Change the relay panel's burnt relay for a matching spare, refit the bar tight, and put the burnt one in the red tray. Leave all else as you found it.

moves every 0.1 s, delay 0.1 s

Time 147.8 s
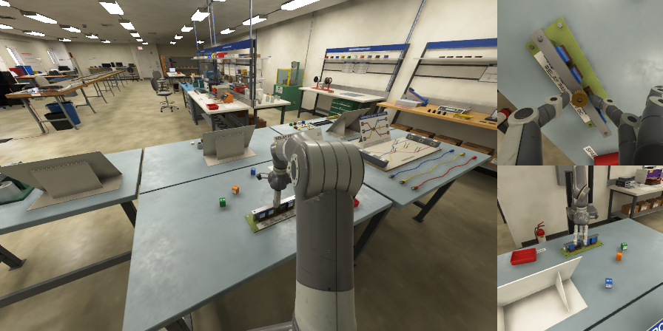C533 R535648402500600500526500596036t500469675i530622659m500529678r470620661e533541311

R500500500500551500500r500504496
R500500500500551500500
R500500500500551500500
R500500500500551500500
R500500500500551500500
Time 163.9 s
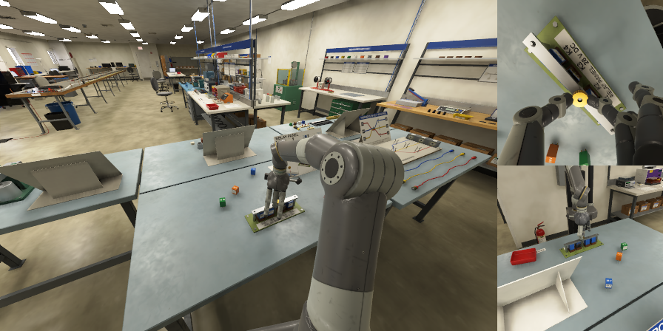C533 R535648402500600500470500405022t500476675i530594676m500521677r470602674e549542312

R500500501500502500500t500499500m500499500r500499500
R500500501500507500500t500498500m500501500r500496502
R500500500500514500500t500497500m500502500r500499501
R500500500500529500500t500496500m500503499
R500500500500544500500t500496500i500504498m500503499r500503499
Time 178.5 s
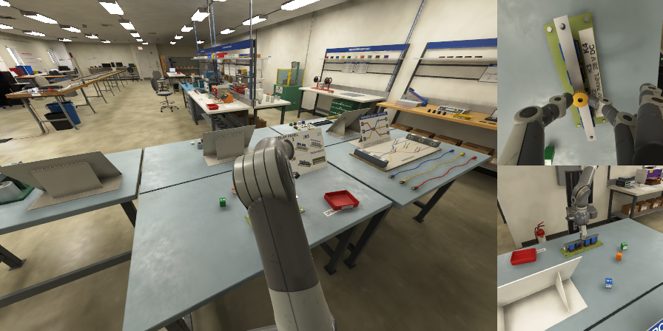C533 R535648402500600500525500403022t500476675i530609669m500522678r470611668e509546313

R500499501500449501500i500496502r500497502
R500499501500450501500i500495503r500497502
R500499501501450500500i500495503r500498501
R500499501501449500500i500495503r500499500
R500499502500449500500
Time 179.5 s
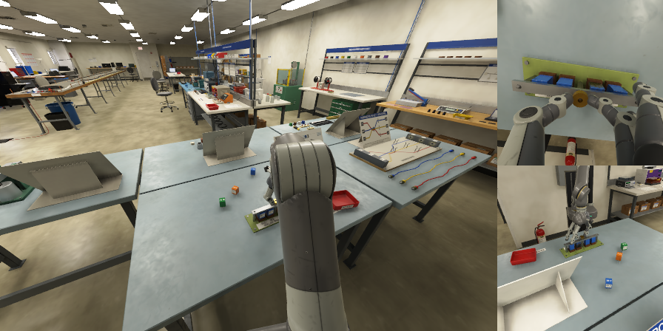C533 R535648402501600500580500560022t500476676i530600674m500522678r470600674e524541312

R498499501500450501500i500498501
R498499501500450500500i500497501
R498499501500449500500
R498499501500449500500
R498499501500449500500i500498501
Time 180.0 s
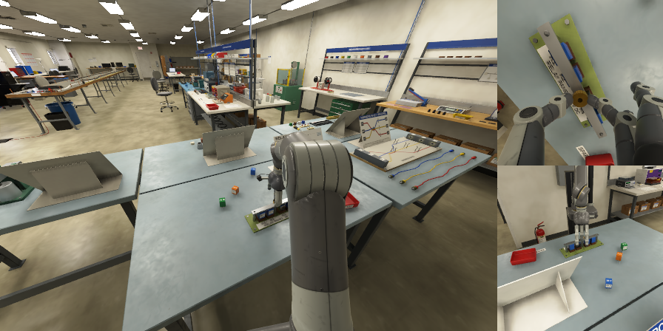C533 R535648402500600500496500600022t500476676i530597676m500521678r470595676e530541311

R498499500500450500500
R498499500499450500500
R498499500499449500500
R498498500500449501500
R499498499500450501500
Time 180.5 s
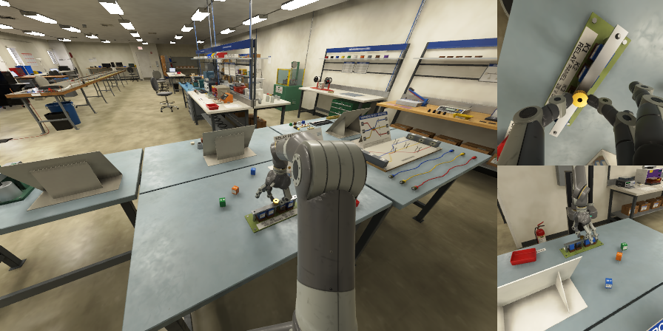C533 R535648402501600500415501553022t500475676i530595676m500521678r470595676e535541311

R499498499500450500500
R499498500500450500500
R499498500500449500500
R500497500500449500500
R500499499500450500500
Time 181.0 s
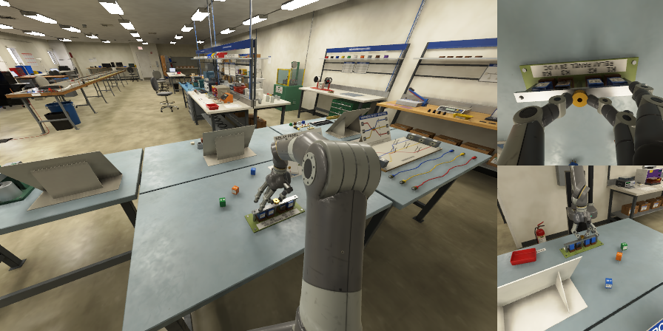C533 R535647403500600500409500459022t500475676i530595677m500521678r470595676e540541311

R500500500500453500500
R500500500500466500500
R501500500500481500500
R500500500500488500500e506501501
R500500500500489500500e518503502
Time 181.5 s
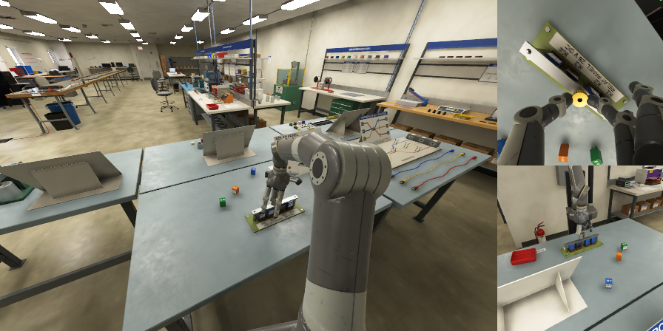C533 R535647402500600500459500409022t500475676i530595677m500521678r470595676e543541311

R500499500500492500500e522504501
R501499500500496500500
hold
hold
hold
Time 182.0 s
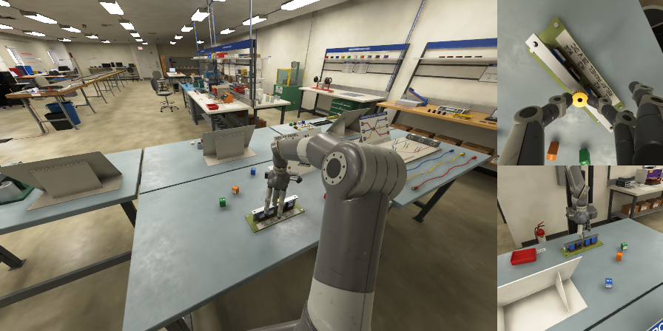C533 R535647402500600500471500404022t500475676i530595677m500521678r470595676e550542311

R501491500e504499498
R498483498e506498494
R488482487e499493486
R476487475
R466493465
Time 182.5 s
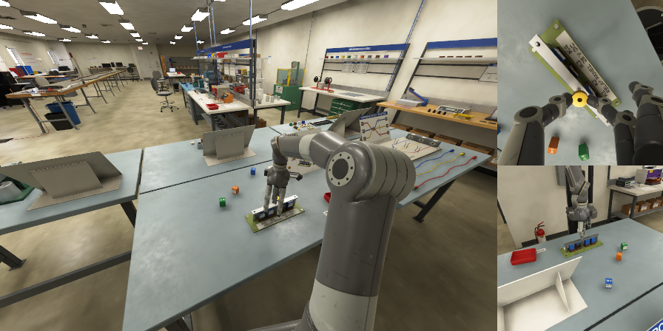C533 R533642400500600500470500405022t500475676i530595677m500521678r470595676e550541308

R461500460
R461509459
R462516460
R463522462
R465526463
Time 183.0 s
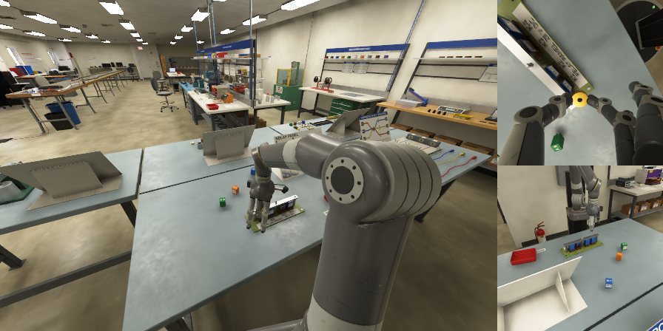C533 R513644379500600500470501405022t500475676i530595677m500521678r470595676e542533294

R467530465
R471533469
R481533480
R492530492
R498522498
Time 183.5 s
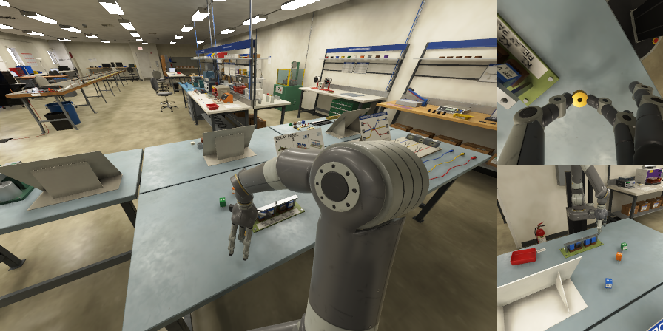C533 R497661362501600500470500405022t500475676i530595677m500521678r470595676e537533294

R499513499
R500505500
hold
hold
Rt500507498m500490497
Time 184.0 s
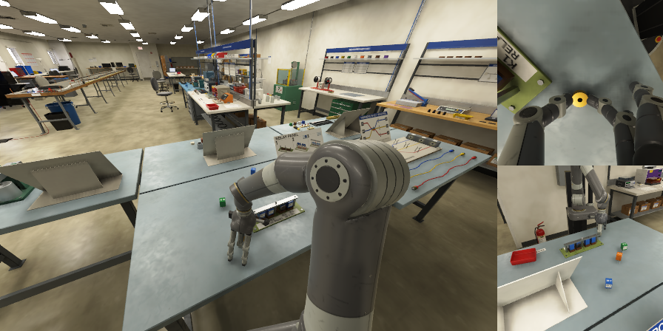C533 R496667362500600500470500404022t500476675i530595677m500521678r470595676e538535299

Rt500499500m500499500
Rt500498500m500501500
R500499500t500497500m500503500
R500491500t500497500m500504500
R501480501500502500500t500494500i500509496m500507500r500509496
R503468503500512500500t500496500i500517491r500517491
R505463506500523500500i500521487r500517490
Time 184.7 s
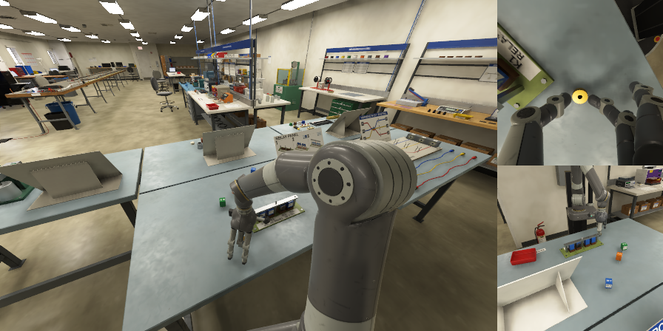C533 R496663362500600500469500405031t500471676i530597676m500526678r470597675e537533295

R508471508500533500500i500518487r500516489
R510482510499539500500i500512491r500514489
R510488511499540500500i500509493r500511492
R510489510500540500500r500507495
R510488510500540499500
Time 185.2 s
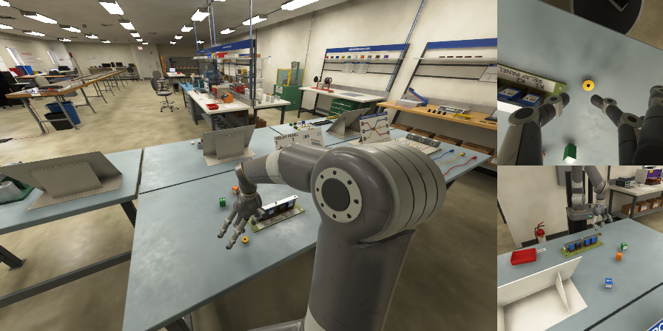C533 R500649366500600500419500441038t500469676i530622659m500530678r470621660e535531288

R510488510500540499500i500501499
R510489511500540500500
R510489510500541500500r500501499
R510491510500541500500
R510494511500540500500i500502498r500502498
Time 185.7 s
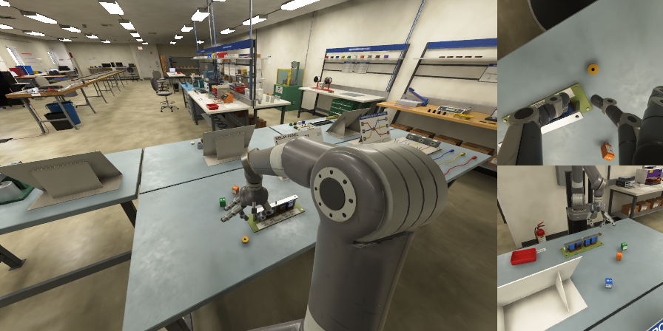C533 R506643372500600500401500515038t500469676i530623658m500530678r470623658e535531288

R510496511500540500500
R510498510500540500500
R510499510500540500500
R510500510500540500500
R510500510500540500500
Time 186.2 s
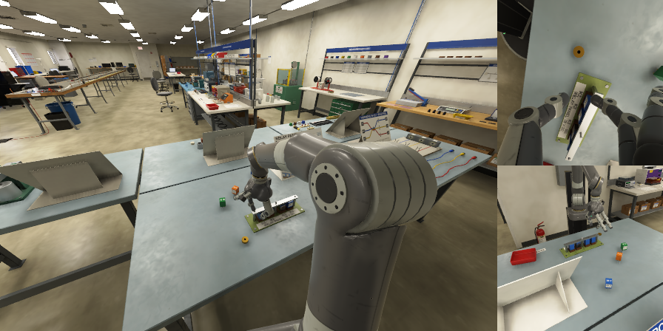C533 R511641378500600500440500580038t500469676i530623659m500530678r470623659e535532291

R509500510500540500500
R509500510500541500500
R510500511501541500500
R510500510501540500500e503502507
R510500510500540500500
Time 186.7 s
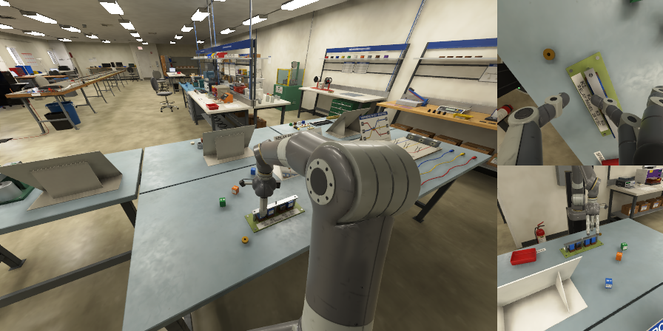C533 R517641384500600500514500599038t500469676i530623659m500530678r470623659e535533295

R511500511500540500500
R510500510500540500500
R509499510500540500500
R510500510500540500500
R510500510500540499500
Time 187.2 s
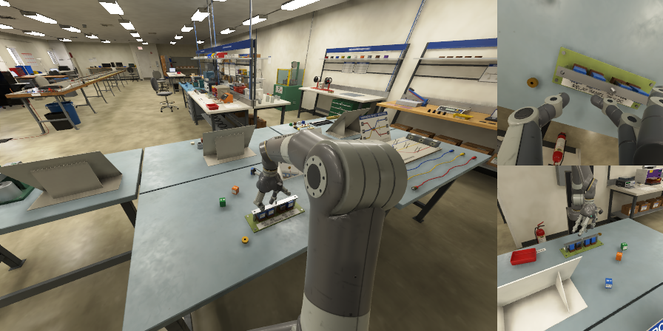C533 R522641389500600500580501560038t500469676i530623659m500530678r470623659e536535299

R510500510501540499500
R510500510501540500500
R510500511500540500500
R510500511500540500500
R510500510500541500500
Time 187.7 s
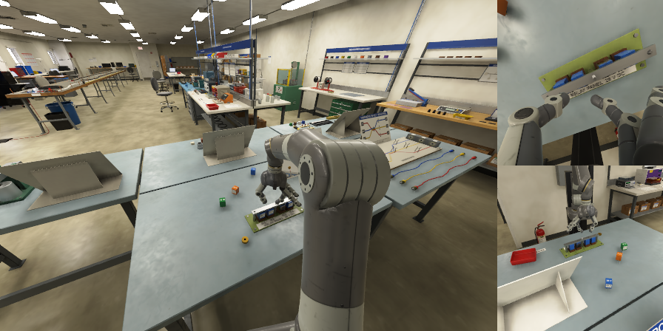C533 R528641395500600500599500487038t500469676i530623659m500530678r470623659e534537303

R510500509500541500500r500503497
R510500511501540499500
R509504511501539499500
R509509509500537500500e500505510
R506519506500523500500
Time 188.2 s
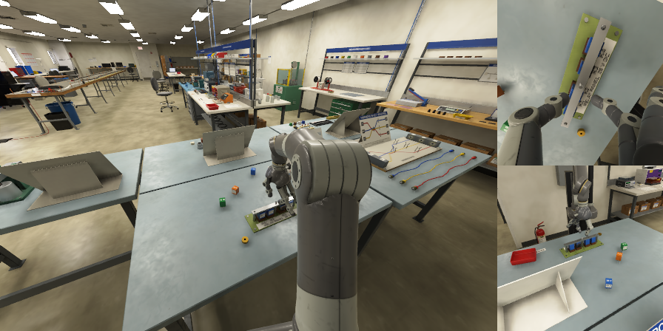C533 R533642401500600500561500421038t500469676i530623659m500530678r470622659e533539308

R503527502500509500500
R499524500
R500515500
hold
R500501500
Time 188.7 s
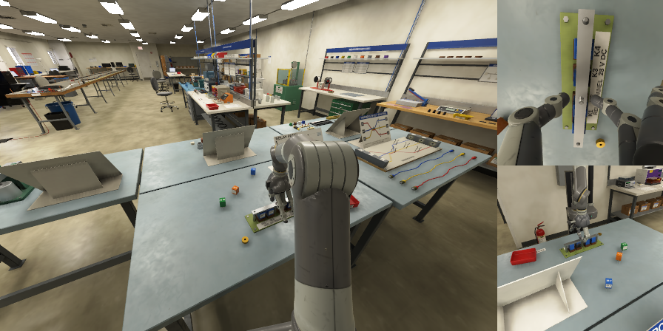C533 R535652402500600499543499410038t500469676i530623659m500530678r470622659e533542313

hold
hold
Rt500504500i500502498m500495500r500502498
Rt500505500m500494500
Rt500505500m500494500
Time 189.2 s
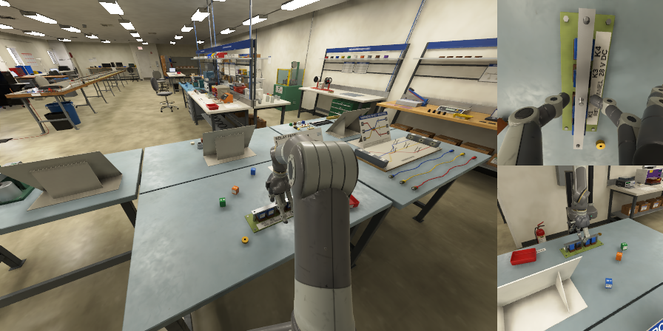C533 R535653403500600500543500410034t500470676i530622659m500528678r470622660e533542313

Rt500505500m500494500r500503497
Rt500505500m500494500
Rt500505500m500494500
Rt500505500m500499499
R500500500t500505500
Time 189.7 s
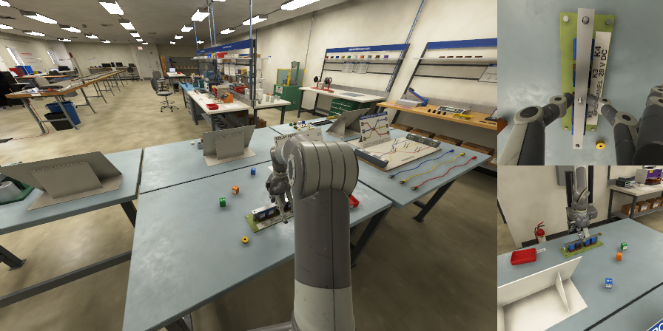C533 R535653402500600500543500410020t500477676i530622659m500521679r470621660e533542313

Rt500501500m500497499
Rt500505498i500501499m500486496r500502498
R500497500t500511495i500497502m500477491r500498501
R500493500t500516493i500494505m500472488r500495504
R500488500i500492506r500493505
R500485500i500494504r500495504
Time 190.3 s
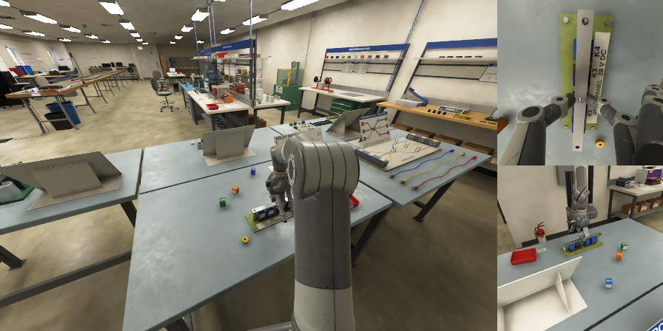C533 R535651402500600500543500410016t500480675i530615665m500519678r470614666e533541313

R500483500i500496503r500497502
R500483500i500499500
R500489500i500501499r500500499
hold
Ri500495503r500502498
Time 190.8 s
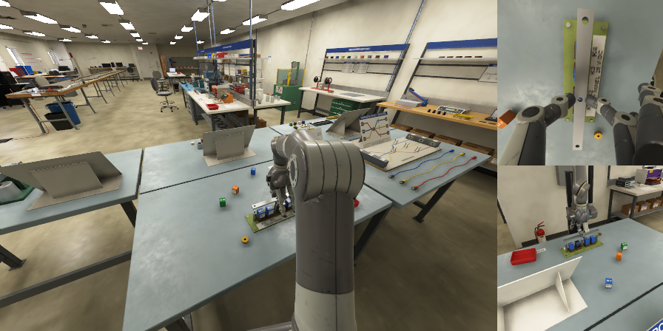C533 R535644402500600500543500410016t500480675i530608670m500519678r470605672e533540310

hold
R501499498
R504499491
R509498481
R516497466
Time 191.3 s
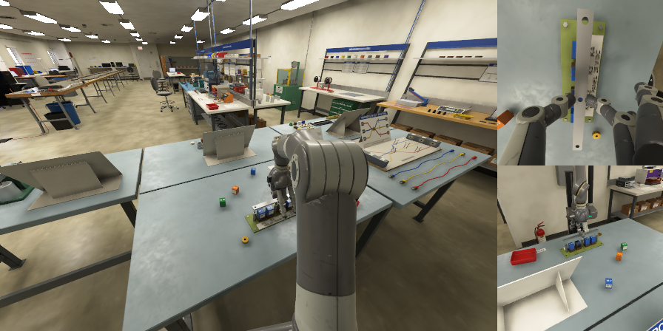C533 R536644400500600500543500410016t500480675i530603673m500519678r470602674e533539308

R522497454
R524502449
R523511451
R515531467
R508547483
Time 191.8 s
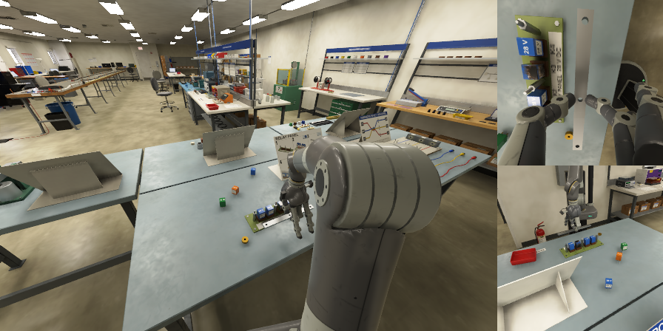C533 R548647376500600501543501410016t500480675i530603673m500519678r470602674e536532290

R503547495
R501535499
R500522499
R500513500
hold
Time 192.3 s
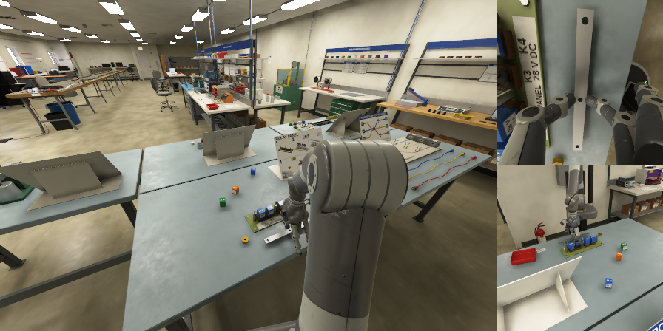C533 R549667373500600499543499410016t500480675i530603673m500519678r470602674e536534298

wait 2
R500500500
Rt500512495i500499500m500480492r500505497
Rt500504499m500493498r500502499
Rt500499500i500501500m500501500r500501500
Rt500498500m500502500
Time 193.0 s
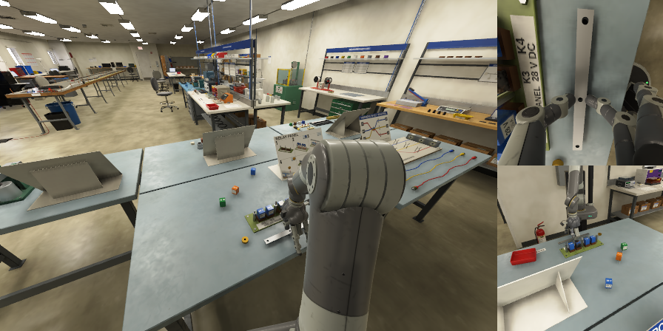C533 R549667373500600500543500410016t500479675i530601674m500519678r470603673e536535299

R500499500t500497500m500503500
R500491499t500496500m500504500r500498501
R500480500t500489500i500505496m500511500r500511493
R499466502501500499500i500515489r500514491
R499455505502500497500t500492500r500512492
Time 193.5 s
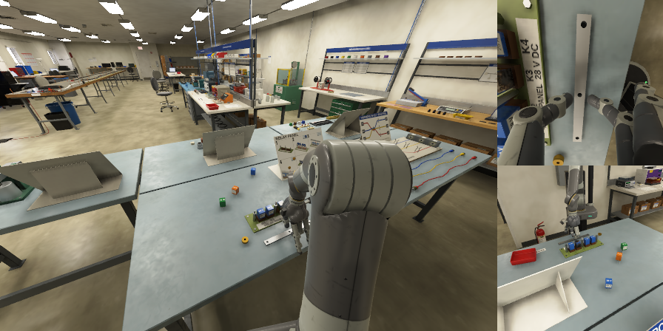C533 R549663373500600500543500410028t500474676i530604673m500525678r470604673e536534296

R496450512504500491500i500512491r500507495
R493452521506500485500i500509492r500505496
R490467532509500478500i500507494r500505496
R489483540512500473500r500505496
R489493534511500477500r500505496
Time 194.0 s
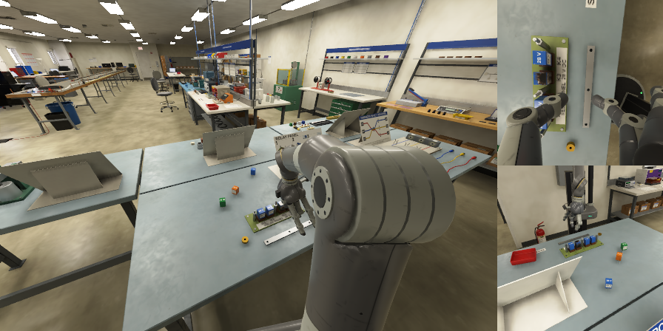C533 R547639382521597510543500410042t500466676i530622659m500532678r470616664e532531286

R493498519506500487500r500505495
R498501508503500494500r500505495
R499502506503500496500
R498502506502500496500r500503497
R499501505502499496500
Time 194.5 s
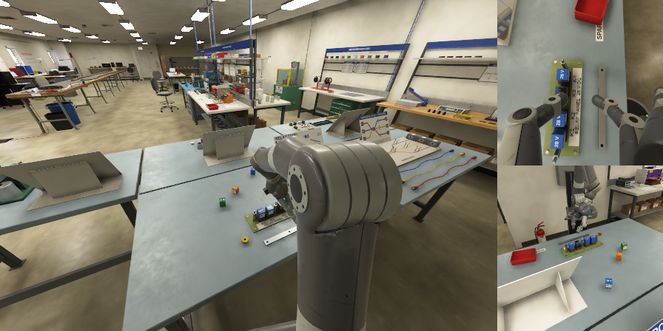C533 R544638393543588520542500409043t500466676i530624657m500532678r470620661e527533292

R499501505502500496500r500503497
R498501505502500497500r500506495e500502505
R498503505501500497500e496502505
R500504505501500497500r500505496e485503505
R498503505501500496500r500503497e478504502
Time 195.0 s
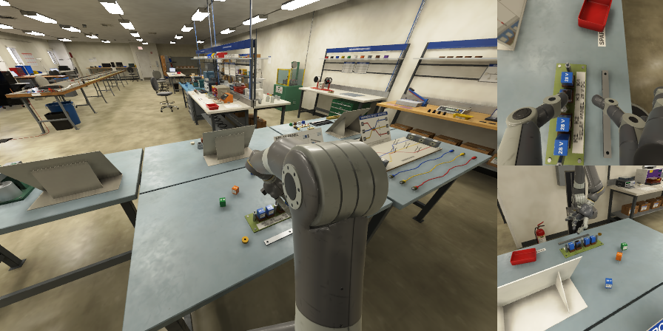C533 R544638396549584523542500409043t500466676i530624657m500532678r470622660e526534294

R497500505502500496500e476504500
R498500505502500496500e476504499
R499502505502500496500e476505501
R499502505502500496500e476506501
R499499505502500496500e476506499
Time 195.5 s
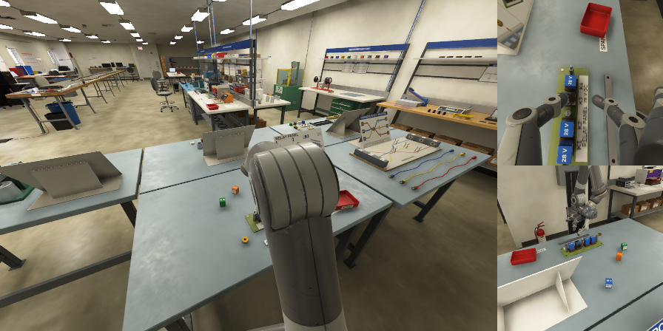C533 R543639399555580525542500409043t500466676i530624657m500532678r470625657e513536295

R499499505502500496500e477507500
R498501505502500496500e479508501
R498502505502500496500e480508501
R498501506502500497500e479508501
R498510507502500496500e467516505
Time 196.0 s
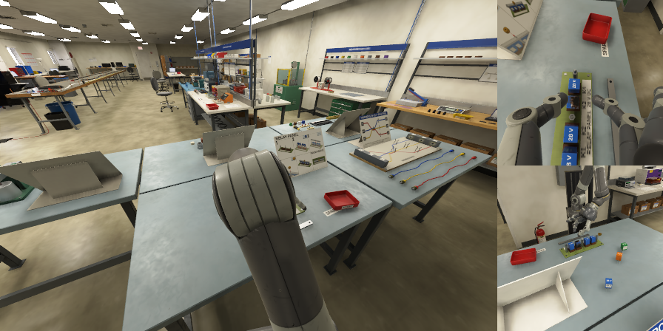C533 R542639401560575528542500409043t500466676i530624657m500532678r470625657e501540296

R498524508502500494500e451529509
R497533509503499493500e444539511
R498530506e457534509
R500525502501500499500e474524507
R502520500e485516505
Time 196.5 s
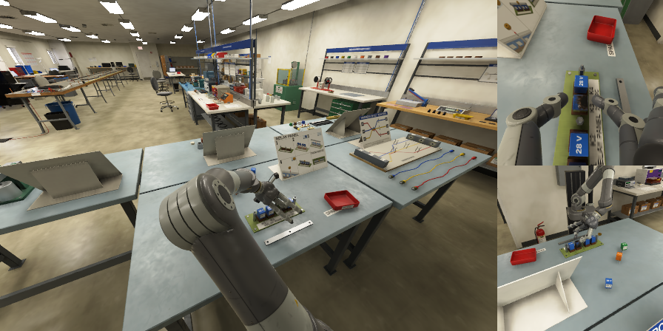C533 R541651406566568531543500410043t500466676i530624657m500532678r470625657e479555300

R500515499
R499508499
hold
hold
hold
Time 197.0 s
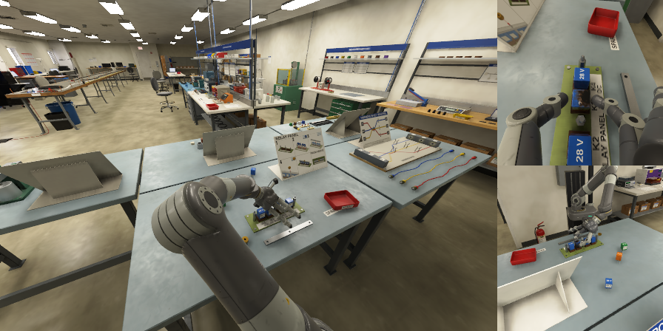C533 R541658406566568531543500410043t500466676i530624657m500532678r470625657e474560302

Rt500505500m500495500e496503499
hold
Rm500495500
R501500500t500505500m500495500
Rt500504500m500499500
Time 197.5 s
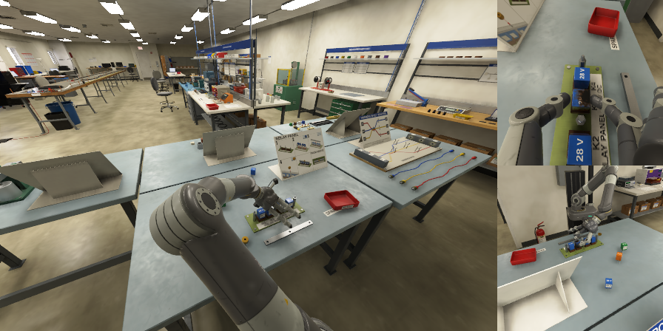C533 R541658406566568531543500410034t500470676i530624657m500528678r470625657e473561302

Rt500504500
Rt500504500
Rt500504500
Rt500504499i500499501m500490497r500499501
Rt500513495i500494505m500475491r500494505
R501497500t500522490i500493506m500462483r500493506e496502498
R500494500t500525489i500492506m500460481r500492506
